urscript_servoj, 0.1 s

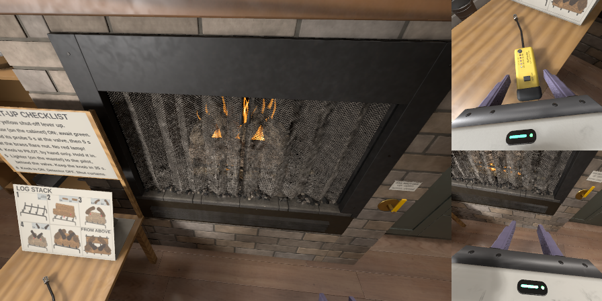R joints -42 37 -20 128 -36 -41 -115, 327 -250 758, 79 0 -62, 0 -100 0, 60. L joints -25 15 8 54 -88 -13 134, 195 527 484, 48 47 -74, 70 -71 0, 92. Torso joints 388. Base. Head 6 40. Camera 155 8 1367, 76 7 -64, 10 -100 0
servoj([-0.7326, 0.6435, -0.3573, 2.2343, -0.6327, -0.7086, -2.0127]) # right
rq_move(136) # right
servoj([-0.4426, 0.2689, 0.1309, 0.9460, -1.5426, -0.2281, 2.3332]) # left
rq_move(72) # left
set_torso([0.388])
set_base([0.000, 0.000, 0.0000])
set_head([0.0971, 0.6989])

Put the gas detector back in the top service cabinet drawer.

servoj([-0.4424, 0.2694, 0.1301, 0.9455, -1.5433, -0.2285, 2.3349]) # left
rq_move(152) # left
set_base([0.000, 0.000, -0.0002])
